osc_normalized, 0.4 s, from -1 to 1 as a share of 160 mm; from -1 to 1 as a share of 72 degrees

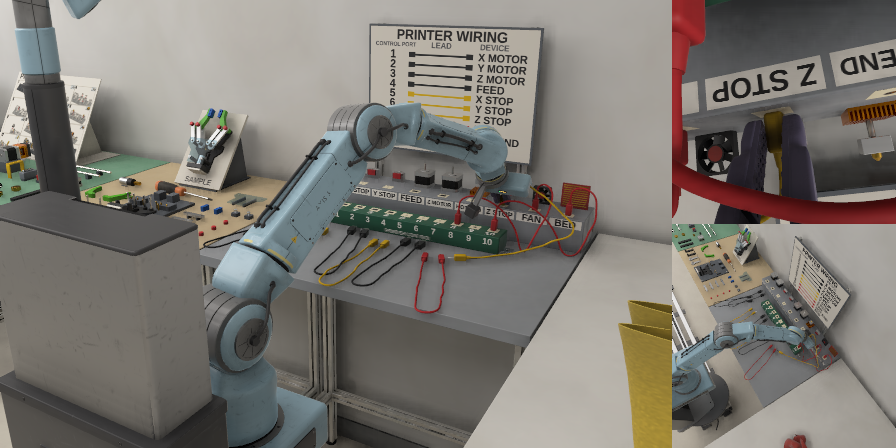R 795 -190 944, 67 0 -74, 0 100 0, 11. Base. Camera -644 -628 1419, 80 49 -34, 52 -86 -1

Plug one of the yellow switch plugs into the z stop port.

[-0.003, 0.004, -0.037, 0.001, 0.002, 0.000, 0.37, 0.000, 0.000, 0.000]
